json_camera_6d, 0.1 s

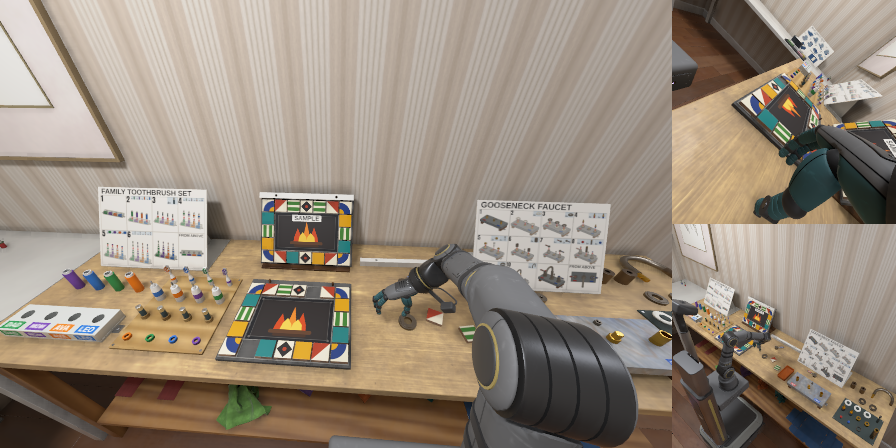R 151 236 607, -2 83 56, -99 -10 12, 53, tips 13 6 105, 18 72 106, 3 72 105. Base. Camera 615, 0 -83 -55
{"arm": {"position": [0.151, 0.236, 0.607], "rotation": [-0.150, 0.548, -0.823, -0.989, -0.097, 0.115], "gripper": 0.053, "thumb": [0.013, 0.006, 0.105], "index": [0.018, 0.072, 0.106], "middle": [0.003, 0.072, 0.105]}, "base": [0.000, 0.000, 0.000]}

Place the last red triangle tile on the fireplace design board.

{"arm": {"position": [0.212, 0.230, 0.619], "rotation": [-0.278, 0.533, -0.800, -0.961, -0.167, 0.222], "gripper": 0.053, "thumb": [0.013, 0.006, 0.105], "index": [0.018, 0.073, 0.106], "middle": [0.003, 0.072, 0.105]}, "base": [0.000, 0.000, 0.000]}
